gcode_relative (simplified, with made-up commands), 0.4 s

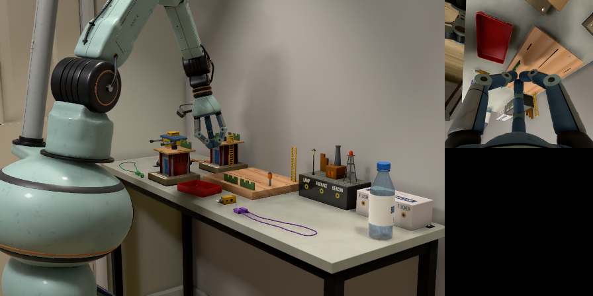R 419 182 820, 9 -21 -97, 100 3 9, 4, tips 0 -12 144, 8 4 143, -8 4 143. Camera -487 -1235 1121, 54 82 -18, 83 -55 -1

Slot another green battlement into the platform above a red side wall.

G91 G1 X15.2 Y-91.9 Z-19.4 A-7.9 B2.6 C-1.0 S17.9
M100 (thumb) 0.0 -4.7 2.3
M100 (index) 5.8 3.5 3.1
M100 (middle) -6.1 3.4 3.0
